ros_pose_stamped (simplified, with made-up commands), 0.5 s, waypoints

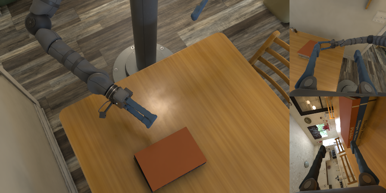R 694 -141 893, 75 63 -18, -15 -10 -98, 90. L 428 26 1182, 39 -83 -40, -90 -43 0, 124. Camera 994 -210 1806, -40 7 -91, 24 97 -3
right_pose: {position: {x: 0.6942, y: -0.1406, z: 0.8928}, orientation: {x: -0.691, y: 0.331, z: -0.266, w: 0.585}}
right_gripper: {position: 0.0900}
left_pose: {position: {x: 0.4284, y: 0.0261, z: 1.1824}, orientation: {x: 0.706, y: -0.446, z: 0.465, w: 0.294}}
left_gripper: {position: 0.1240}

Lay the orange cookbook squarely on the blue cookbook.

right_pose: {position: {x: 0.6622, y: -0.1573, z: 0.9371}, orientation: {x: -0.726, y: 0.360, z: -0.230, w: 0.540}}
left_pose: {position: {x: 0.4283, y: 0.0261, z: 1.1822}, orientation: {x: 0.706, y: -0.446, z: 0.465, w: 0.293}}
